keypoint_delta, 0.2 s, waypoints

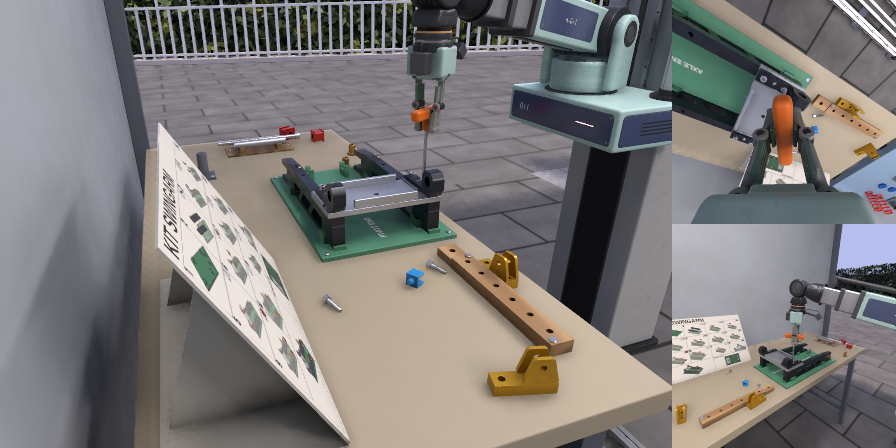R 163 227 912, -1 100 -2, 77 0 -64, 16. Base. Camera 1237, -1 43 91, 100 3 0

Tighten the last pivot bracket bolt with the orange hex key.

R500500500511499489489499511 B500500500
